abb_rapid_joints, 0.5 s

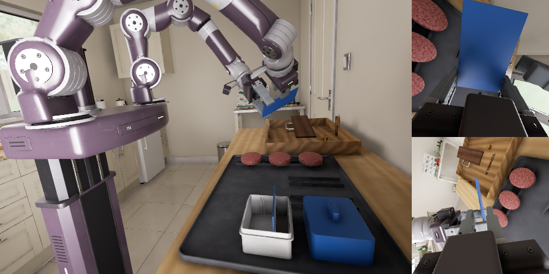R joints -22 36 26 71 80 51 -65, 517 175 295, 7 85 -52, 52 -48 -71, 24. L joints 25 -4 66 83 74 43 -68, 476 220 237, 52 -48 -71, 11 -78 61, 79. Torso joints 831. Base. Camera 477 -554 330, -28 94 -22, 96 26 -10
T_ROB_R: MoveAbsJ [-21.5,35.5,25.5,71.1,80.2,50.8,-65.1], vmax, fine, tool0;
T_ROB_R: g_MoveTo 24.0;
T_ROB_L: MoveAbsJ [24.7,-4.2,66.0,83.0,73.9,43.0,-68.4], vmax, fine, tool0;
T_ROB_L: g_MoveTo 79.0;
Set_torso [830.6];
Set_base [0.0,0.0,0.0];

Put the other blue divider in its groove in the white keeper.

T_ROB_R: MoveAbsJ [-22.9,37.5,25.3,69.4,81.0,49.8,-64.9], vmax, fine, tool0;
T_ROB_L: MoveAbsJ [24.7,-4.5,66.2,83.2,74.1,43.0,-68.6], vmax, fine, tool0;
T_ROB_L: g_MoveTo 69.1;
Set_base [-0.2,-0.2,0.0];
